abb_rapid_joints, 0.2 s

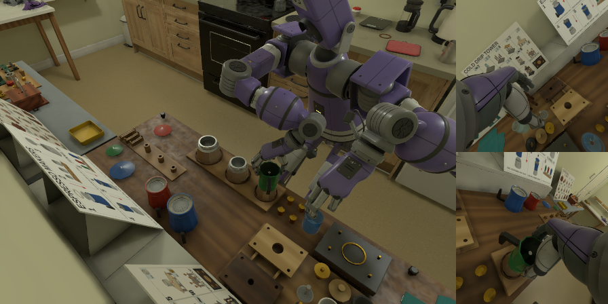R joints 120 -8 -100 104 75 -112 154, 383 94 135, 0 0 -100, 72 -69 0, 65, tips 11 7 124, 25 87 125, 7 87 125, -11 43 56. L joints 91 81 -36 120 79 -86 35, 460 341 304, 0 -1 -100, -100 0 0, 75, tips 15 -2 124, 24 -92 126, 6 -91 125, -10 -41 66. Torso joints 414. Base. Camera 865 512 832, -42 -58 -70, -81 59 0
T_ROB_R: MoveAbsJ [120.5,-8.2,-100.4,103.5,74.6,-112.1,153.8], vmax, fine, tool0;
T_ROB_R: g_MoveTo 64.9;
T_ROB_R: Set_thumb [10.6,7.0,124.3];
T_ROB_R: Set_index [24.7,86.6,125.4];
T_ROB_R: Set_middle [7.0,87.3,125.3];
T_ROB_R: Set_ring [-10.7,42.6,55.6];
T_ROB_L: MoveAbsJ [91.2,80.9,-36.3,119.8,78.5,-85.8,35.2], vmax, fine, tool0;
T_ROB_L: g_MoveTo 74.7;
T_ROB_L: Set_thumb [15.1,-1.8,124.1];
T_ROB_L: Set_index [23.9,-91.5,125.5];
T_ROB_L: Set_middle [5.9,-91.5,125.4];
T_ROB_L: Set_ring [-9.8,-40.6,65.6];
Set_torso [413.8];
Set_base [0.0,0.0,0.0];

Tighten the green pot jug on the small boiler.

T_ROB_R: MoveAbsJ [122.4,-3.0,-102.1,113.4,65.5,-104.0,137.5], vmax, fine, tool0;
T_ROB_R: g_MoveTo 75.9;
T_ROB_R: Set_thumb [12.0,-1.1,123.3];
T_ROB_R: Set_index [24.7,94.1,125.4];
T_ROB_R: Set_middle [7.0,95.3,125.3];
T_ROB_R: Set_ring [-10.7,41.6,59.1];
T_ROB_L: MoveAbsJ [90.8,81.1,-36.5,119.9,78.4,-85.3,35.2], vmax, fine, tool0;
T_ROB_L: g_MoveTo 74.3;
T_ROB_L: Set_thumb [15.3,-1.1,124.2];
T_ROB_L: Set_index [23.9,-91.4,125.6];
T_ROB_L: Set_middle [5.9,-91.3,125.3];
T_ROB_L: Set_ring [-9.8,-40.9,65.5];
Set_torso [415.2];
Set_base [0.0,-0.2,0.0];
